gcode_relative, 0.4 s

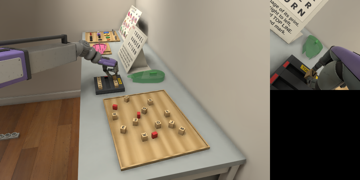R 764 388 884, 19 -9 -98, 92 -32 21, 0, tips 16 33 122, 16 63 122, 7 33 73, -8 29 66, -17 31 58. Base. Camera 329 -473 1385, 47 70 -53, 83 -55 1

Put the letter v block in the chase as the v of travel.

G91 G1 X0.2 Y0.0 Z-10.3 A0.1 B0.1 C0.4 S0.4
